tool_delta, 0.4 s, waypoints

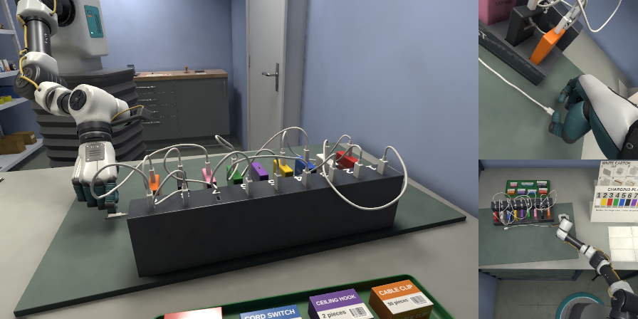R -266 310 493, 0 100 0, 31 0 -95, 8, tips 17 31 107, 18 63 108, 6 44 74, -10 40 66, -21 39 59. Base. Camera 347, -1 39 92, 100 2 0

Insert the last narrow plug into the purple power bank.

R501499529500500506499t500499499i500500500m500500500r500500500l500500500 B500500500
